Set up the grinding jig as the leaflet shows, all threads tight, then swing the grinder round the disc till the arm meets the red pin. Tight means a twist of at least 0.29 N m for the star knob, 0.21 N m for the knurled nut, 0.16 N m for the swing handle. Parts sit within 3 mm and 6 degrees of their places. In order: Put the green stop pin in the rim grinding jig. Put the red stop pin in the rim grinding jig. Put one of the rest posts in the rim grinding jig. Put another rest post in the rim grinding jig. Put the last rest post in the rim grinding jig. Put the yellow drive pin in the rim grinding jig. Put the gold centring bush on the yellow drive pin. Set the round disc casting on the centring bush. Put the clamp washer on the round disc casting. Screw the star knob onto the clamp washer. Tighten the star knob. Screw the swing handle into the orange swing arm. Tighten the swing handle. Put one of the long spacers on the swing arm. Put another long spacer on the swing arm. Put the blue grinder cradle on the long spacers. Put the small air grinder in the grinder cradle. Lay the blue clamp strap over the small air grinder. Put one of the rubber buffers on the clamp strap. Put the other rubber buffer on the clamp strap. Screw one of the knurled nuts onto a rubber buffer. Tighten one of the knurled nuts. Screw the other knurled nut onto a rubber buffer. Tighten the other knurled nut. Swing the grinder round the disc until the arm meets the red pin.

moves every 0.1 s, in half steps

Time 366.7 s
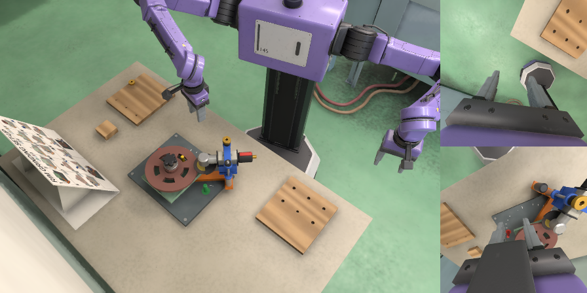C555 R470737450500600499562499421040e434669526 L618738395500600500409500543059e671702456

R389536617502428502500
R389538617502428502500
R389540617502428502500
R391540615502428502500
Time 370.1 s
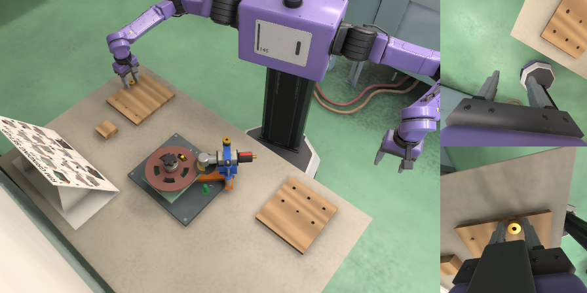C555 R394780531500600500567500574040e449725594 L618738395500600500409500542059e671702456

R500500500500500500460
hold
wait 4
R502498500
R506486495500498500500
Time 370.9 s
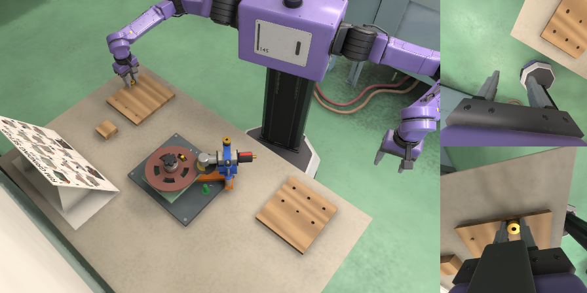C555 R394780531500600500567500574027e449725594 L618738395500600500409500543059e671702456

R513472485500494500500
R530458461500484500500
R550450437500474500500
R572446411500464500500
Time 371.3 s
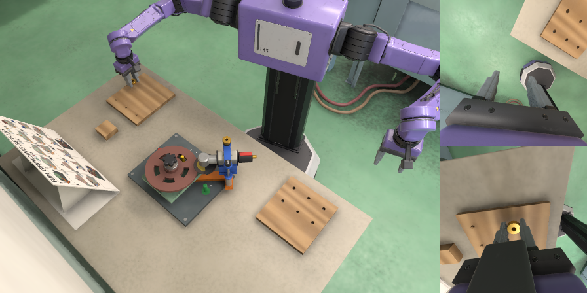C555 R397776527500600500563500578027e447723593 L618737395500600500409500543059e671702456

R586442393500456500500
R595444384500452498500
R597444382500450498500
R599444380500450498500
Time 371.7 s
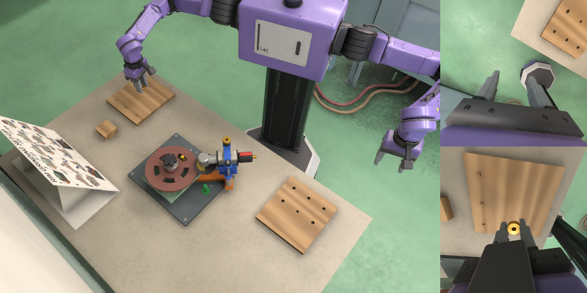C555 R413765507500600500538500592027e439716586 L618738395500600500409500543059e671702456

R599446378500450498500
R601446378498450500500
R599448378498450498500
R599448380498450498500
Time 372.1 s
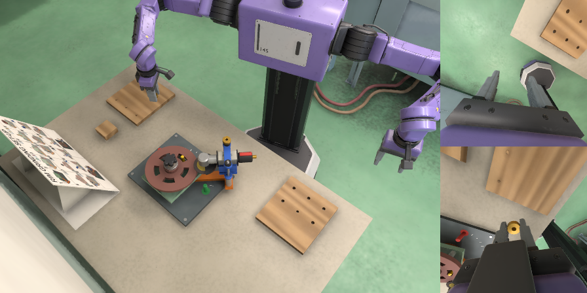C555 R429756486499600501510499600027e428703570 L618738395500600500409500543059e671702456

R599450378498450498500
R601450378498450498500
R600450376498450498500
R600450376498448498500
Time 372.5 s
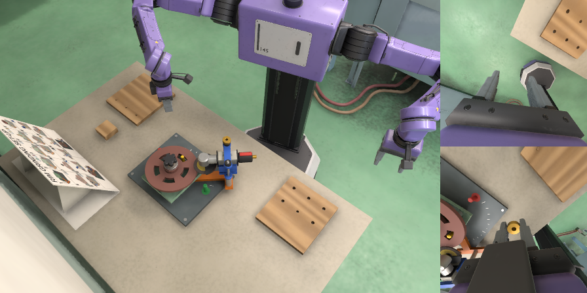C555 R446748466499600501481499598027e426685547 L618738395500600500409500543059e671702456

R600452374498448498500
R600454374498448498500
R602454373498450498500
R602454373498450498500
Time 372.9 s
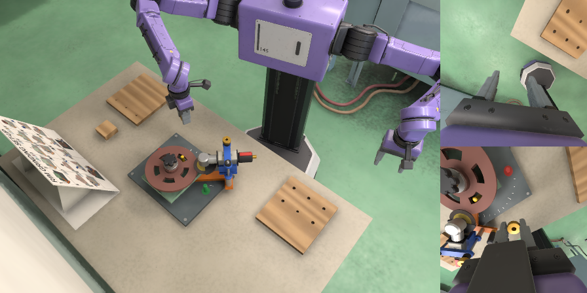C555 R460741448499600501456499590027e433674522 L618738395500600500409500543059e671702456

R602454373498450498500
R602456373496448498500
R600458374496448498500
R598462376496448498500
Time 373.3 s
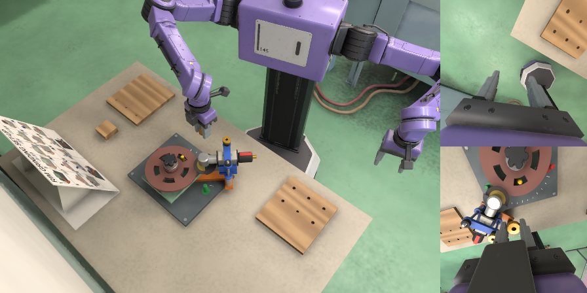C555 R479733424500600501429499570027e447670501 L618738395500600500409500543059e671702456

R595466380498452498500
R583476400498460500500
R564484419498468500500
R541494448496478500500
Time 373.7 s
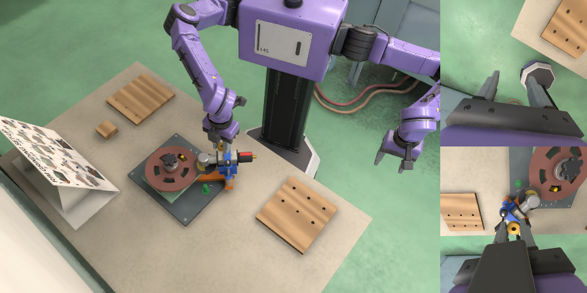C555 R494729407500600501414499550027e466672485 L618738394500600500409500543059e671702456

R521500468
R507502485498494498500
hold
hold
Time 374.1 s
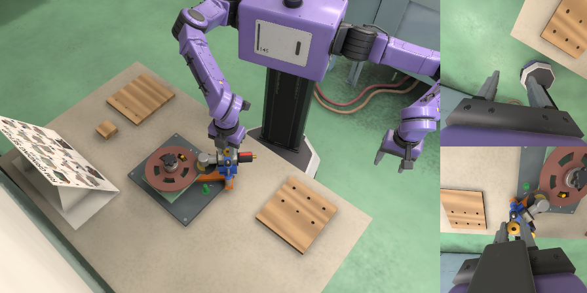C555 R497729403500600500411500545027e471674482 L618738395500600500409500543059e671702456

hold
hold
hold
hold
R500518500
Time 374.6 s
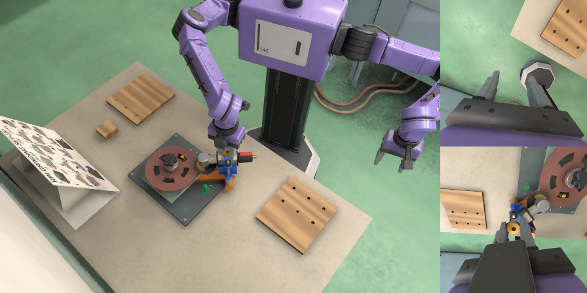C555 R497729403500600500411500545027e471674482 L618738395500600500409500543059e671702456

R500536500
R500554500
R498554498
R498544500
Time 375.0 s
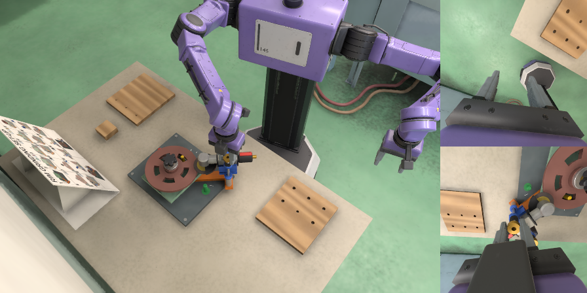C555 R497737402500600500411500545027e469677481 L618738394500600500409500543059e671702456

R500530500
hold
R500508500498500502500
hold
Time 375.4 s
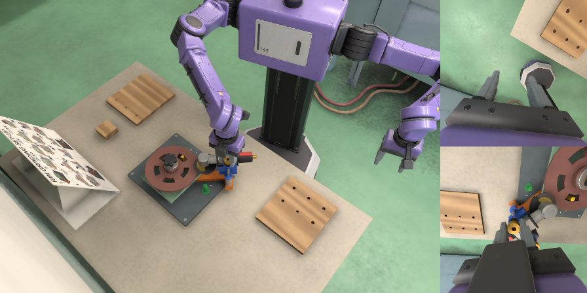C555 R497740403500600500411500545027e469679481 L618738395500600500409500543059e671702456

hold
hold
R500502500500548500500
R500502500500596500500
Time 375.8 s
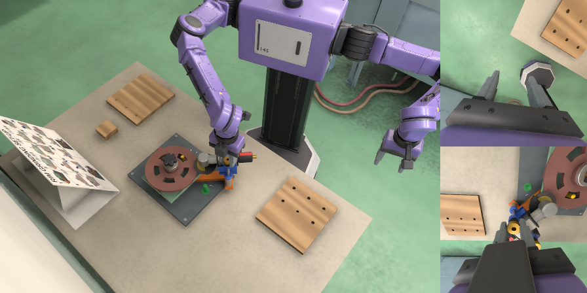C555 R497740403500600500417500555027e468678481 L618738395500600500409500543059e671702456

R500502500500636500500
R500502500500648500500
R500502500500650500500
R500502500500650500500
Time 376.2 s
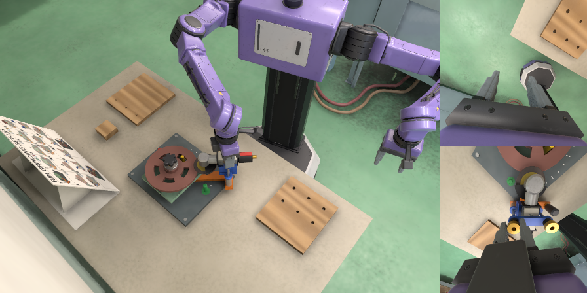C555 R497740403500600500486500599027e468679481 L618738395500600500409500543059e671702456

R500502500500650500500
R500502500500650500500
R500502500500650500500
R500502500500650500500
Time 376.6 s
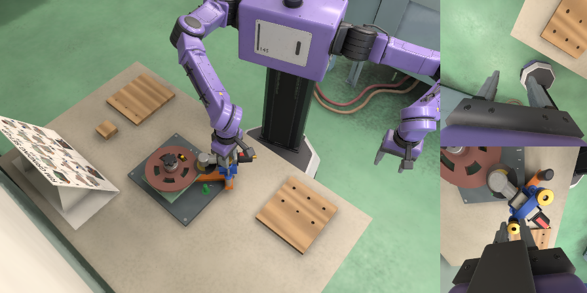C555 R497740403500600500567500574027e468679481 L618738395500600500409500543059e671702456

R500502500500650500500
R500502500500650500500
R500502500500648500500
R500500500500648500500
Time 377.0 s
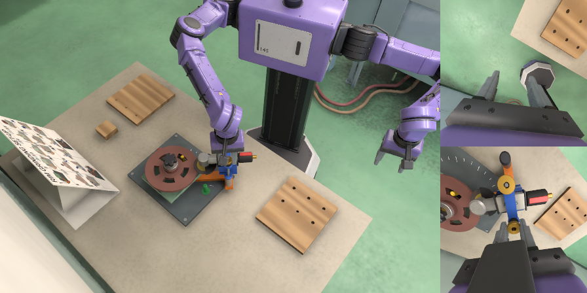C555 R497740403500600500600500507027e468680481 L618738395500600500409500543059e671702456

R500500500500648500500
R500500500500648500500
R500500500500648500500
R500500500500650500500
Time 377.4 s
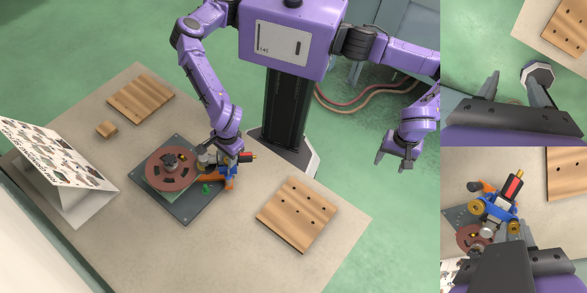C555 R497740403500600500570500429027e468680481 L618738395500600500409500543059e671702456

R500500500500650500500
R500500500500650500500
R500500500500648500500
R500500500500648500500
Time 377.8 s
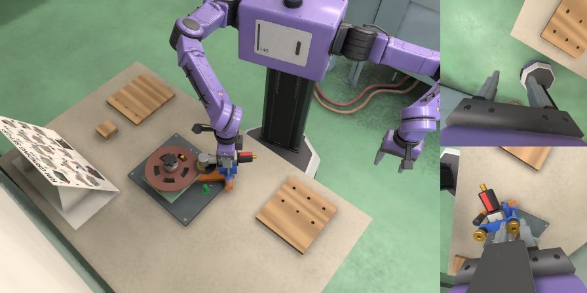C555 R497740403500600500480500402027e467681481 L618738395500600500409500543059e671702456

R500500500500648500500
R500500500500650500500
R500500500500648500500
R500500500500640500500
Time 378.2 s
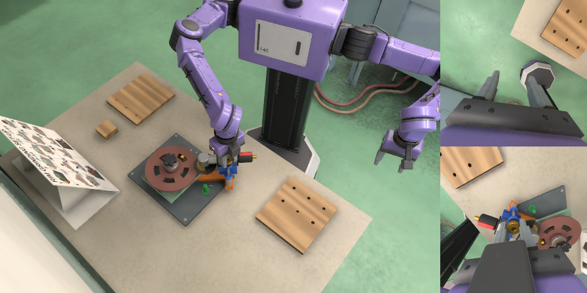C555 R497740403500600500418500443027e467682481 L618738395500600500409500543059e671702456

R500500500500600500500
R500500500500554500500
hold
hold
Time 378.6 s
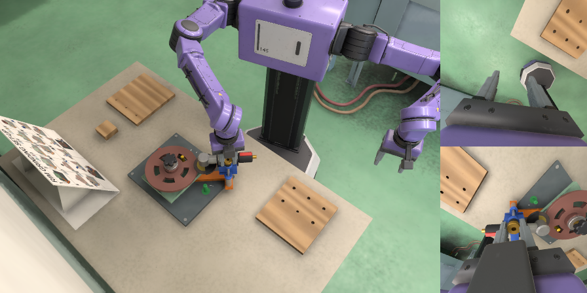C555 R497740403500600500401500484027e467682481 L618738395500600500409500543059e671702456

hold
R500500500500452500511
R500500500500404500500
R500500500500364500500
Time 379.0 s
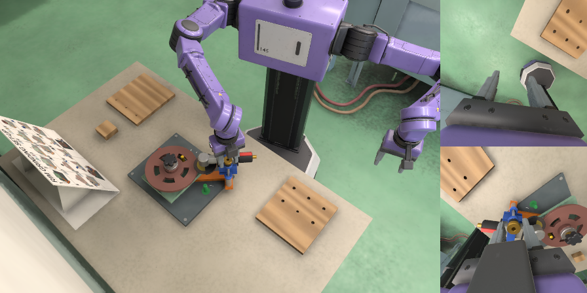C555 R497740402500600500407500463038e467682481 L618738395500600500409500543059e671702456

R500498500500352500500
R500498500500350500500
R498500500500350500500
R498500500500350500500
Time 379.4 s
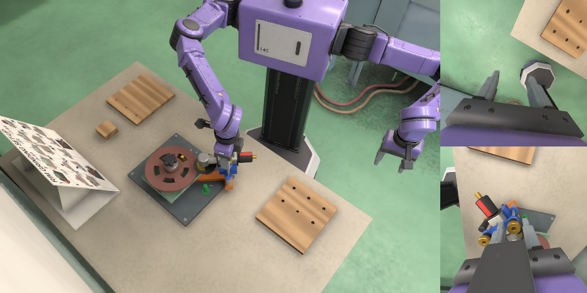C555 R497740402500600500478500402038e467681481 L618738395500600500409500543059e671702456

R498500500500350500500
R500500500500350500500
R500500502500350500500
R500500502500350500500
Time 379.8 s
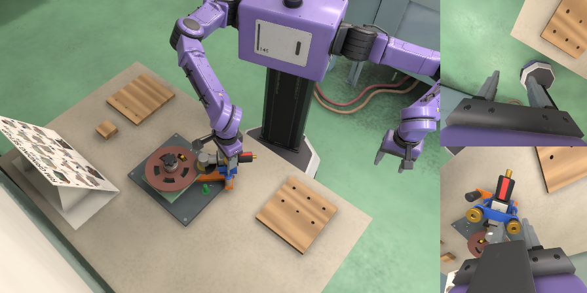C555 R497740403500600500561500421038e468681481 L618738395500600500409500543059e671702456

R500500500500350500500
R500500500500350500500
R500500500500350500500
R500498500500350498500
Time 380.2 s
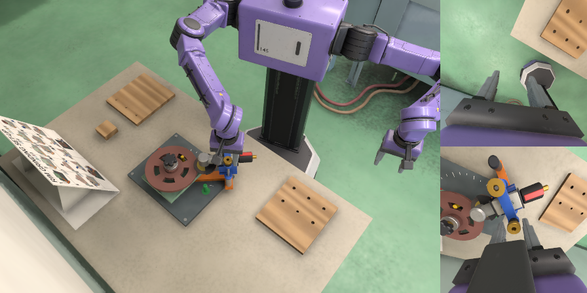C555 R497740403499600500600501497038e468680481 L618738395500600500409500543059e671702456

R500498500500350498500
R500500500500350498500
R500500500500350500500
R500500500500350500500
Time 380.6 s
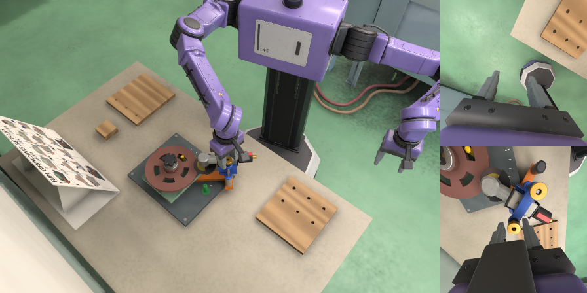C555 R497740402500600500566500575038e468680481 L618738395500600500409500543059e671702456

R500500500500350500500
R500500502500350500500
R500500502500350500500
R498500500500350500500
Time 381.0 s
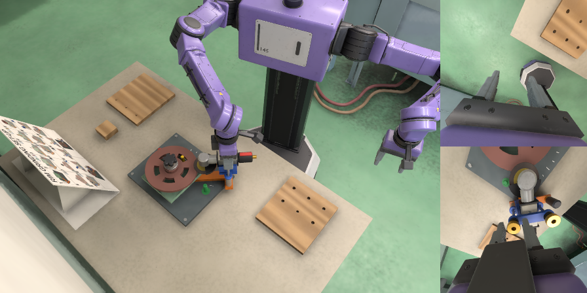C555 R497740403500600500496500600038e468679481 L618738395500600500409500543059e671702456

R498500500500350500500
R500500500500350500500
R500500500500358500500
R500500500500398500500
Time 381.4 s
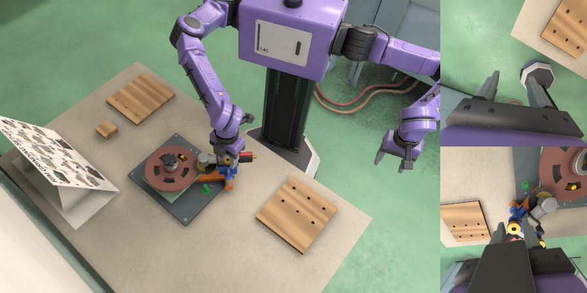C555 R497740402500600500415500553038e468679481 L618738395500600500409500543059e671702456

hold
R500500502502482500500
hold
hold
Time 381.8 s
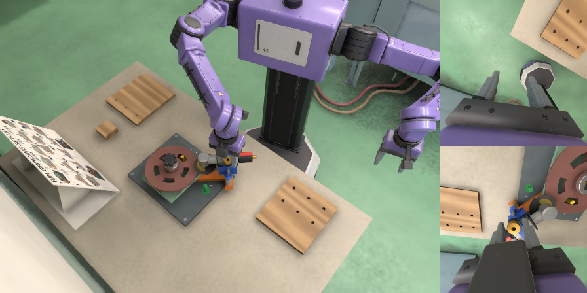C555 R497740403500600500408500540038e468679481 L618738395500600500409500543059e671702456

R500500500
R500500500500508500462
R500500500498548500500
R500500500498596500500
R500500500500632500500
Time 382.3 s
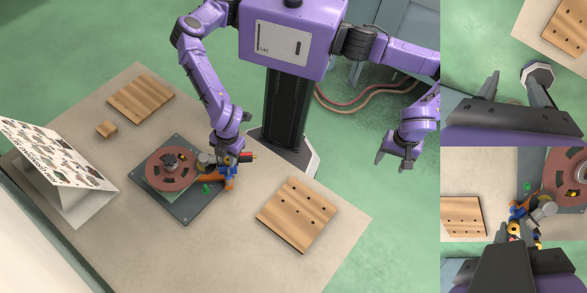C555 R497740403500600500419500559027e468679481 L618738395500600500409500543059e671702456

R500500500500646500500
R500500500500648500500
R500500500500648500500
R500500500500648500500
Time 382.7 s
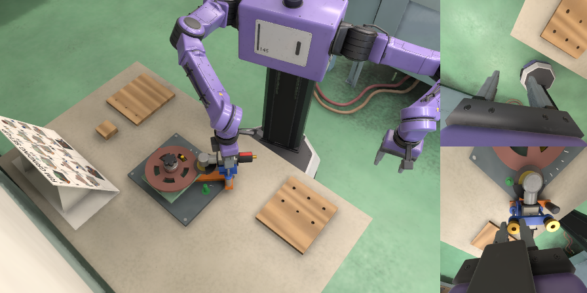C555 R497740403500600500492500600027e468680481 L618738395500600500409500543059e671702456

R500500500500650500500
R500500500500650500500
R498500500500650500500
R500500500500648500500
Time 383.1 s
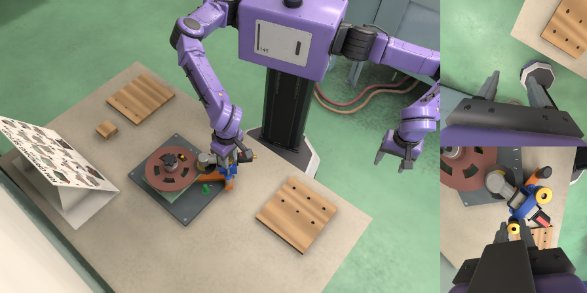C555 R497740402500600500571500570027e468680481 L618738395500600500409500543059e671702456

R500500500500648500500e502496502
R500500500500648500500
R500500500500650500500
R500500500500650500500
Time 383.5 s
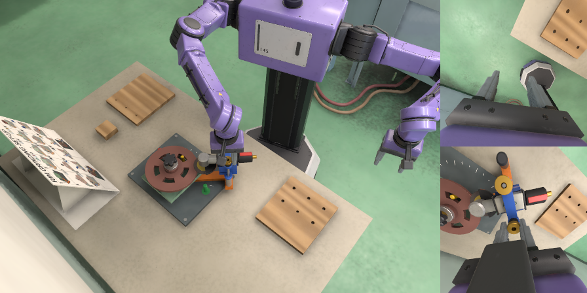C555 R497740402500600500600500491027e468680481 L618738395500600500410500543059e671702456

R500500500500650500500
R500500500500648500500
R500500500500648500500
R500500500500648500500
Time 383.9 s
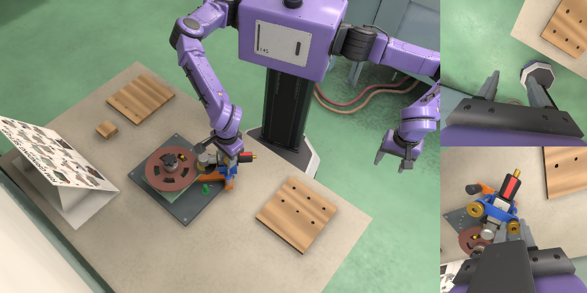C555 R497740402500600500557500418027e467680481 L618738395500600500409500543059e671702456

R500500500500650500500
R500500500500650500500
R500500500500648500500
R500500500500648500500
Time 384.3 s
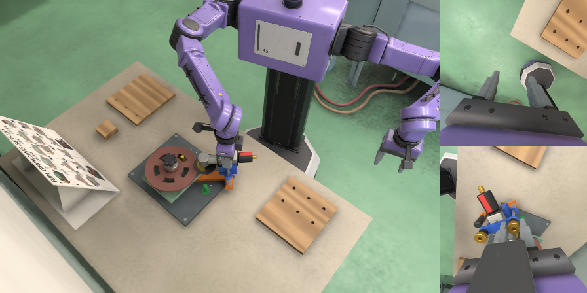C555 R497740403500600500474500403027e467681481 L618738395500600500409500543059e671702456

R500500500500648500500
R500500500500650500500
R500500500500642500500
R500500500500600500500
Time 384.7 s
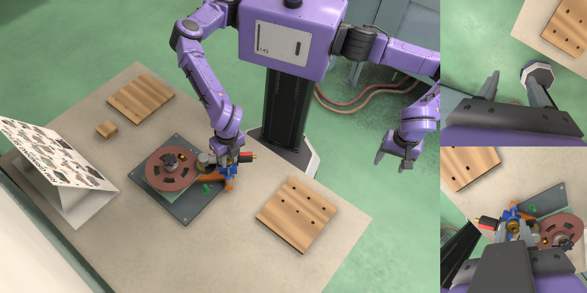C555 R497740403500600500410500457027e467682481 L618738395500600500409500543059e671702456

R500500500500554500500
hold
hold
hold
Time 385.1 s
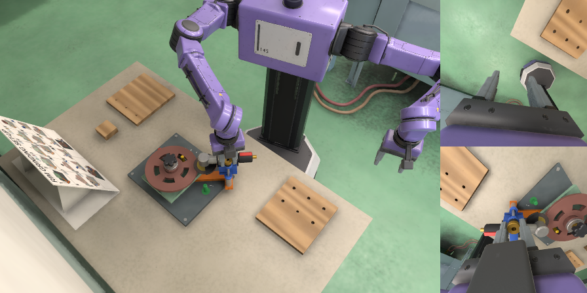C555 R497740403500600500402500479027e467682481 L618738395500600500409500543059e671702456

R500500500500450500511
R500500500500402500500
R500500500500362500500
R500500500500352500500
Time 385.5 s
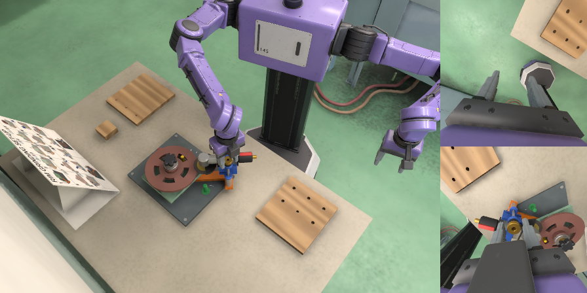C555 R497740402500600500420500440038e467682481 L618738395500600500409500543059e671702456

R500500500500350500500
R498500500500350500500
R500498500500350500500
R500498502500350500500
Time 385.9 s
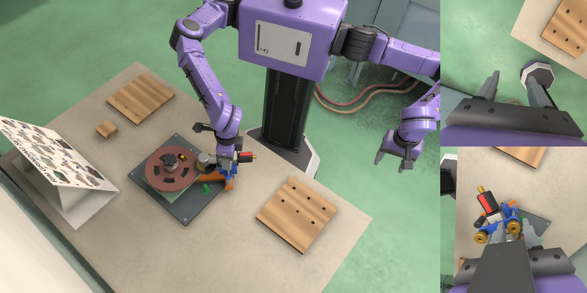C555 R497740402500600500495500400038e467681481 L618738395500600500409500543059e671702456

R500498502500350500500
R500500502500350500500
R498500500500350500500
R500500500500350500500
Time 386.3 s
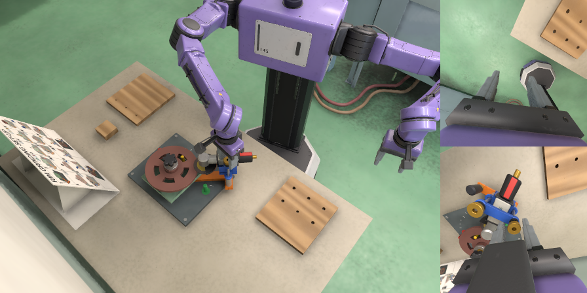C555 R497740403500600500574500432038e467681481 L618738395500600500409500543059e671702456

R500500500500350500500
R500500500500350500500
R500500500500350500500
R500500500500350500500
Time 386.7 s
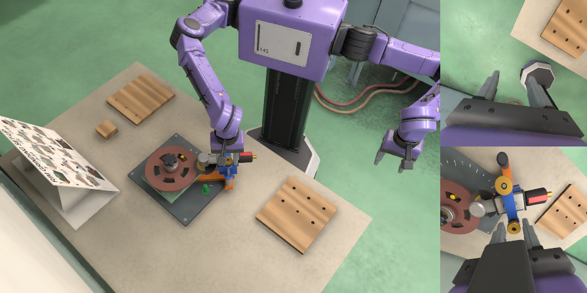C555 R497740403500600500599500513038e468680481 L618738395500600500409500543059e671702456

R500500500500350500500
R500500500500350500500
R500498500500350500500
R500498500500350500500
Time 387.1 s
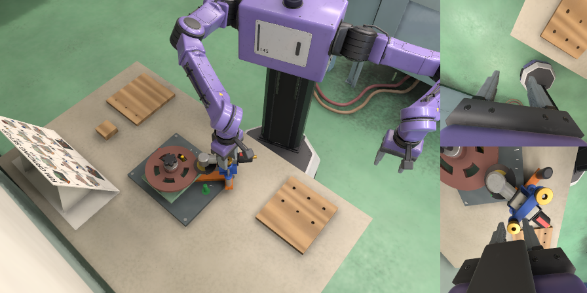C555 R497740403500600500553500585038e468680481 L618738395500600500409500543059e671702456

R498500500500350500500
R498500500500350500500
R498500500500350500500
R500500500502350500500
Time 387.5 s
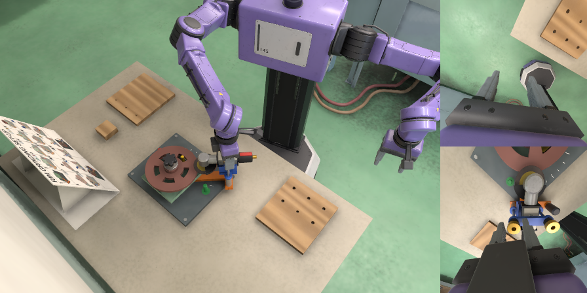C555 R497740402500600499469500595038e468680481 L618738395500600500409500543059e671702456

R500500502502350500500
R500500502502358500500
R500500500500398500500
R500500500
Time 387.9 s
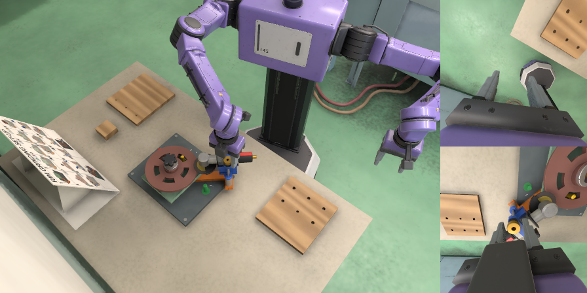C555 R497740403500600500409500542038e468679481 L618738395500600500409500543059e671702456

hold
hold
R500500500500500500500
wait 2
R500500500500546500462
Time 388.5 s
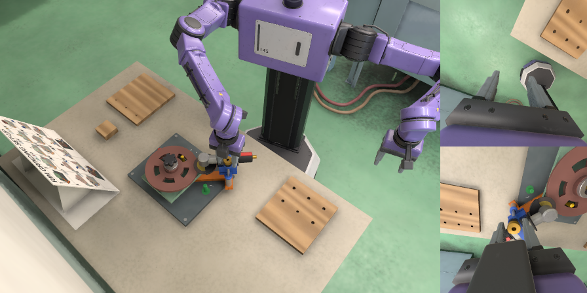C555 R497740402500600500406500535038e468679481 L618738395500600500409500543059e671702456

R500500500500592500500
R500500500500630500500
R500500502500640500500
R500500502500642500500
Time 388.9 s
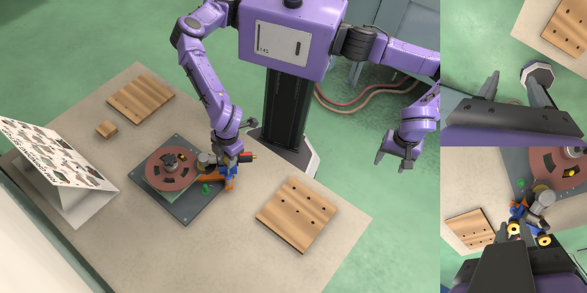C555 R497740402500600500444500583027e468680481 L618738395500600500409500543059e671702456

R500500500500642500500
R500500500500642500500
R500500500500642500500
R500500500500642500500
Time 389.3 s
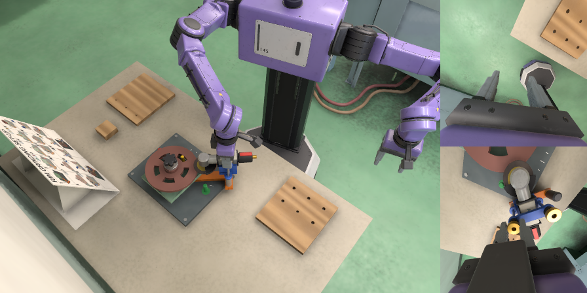C555 R497740403500600500513500599027e468680481 L618738395500600500409500543059e671702456

R500500500500642500500e500496502
R500500500500642500500
R500500500500642500500
R500500500500642500500
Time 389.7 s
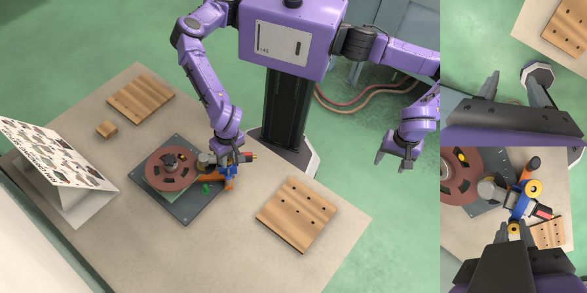C555 R497740403500600500582500557027e468680481 L618738395500600500409500543059e671702456

R500500500500642500500
R500500500500642500500
R500500500500642500500
R500500500500642500500
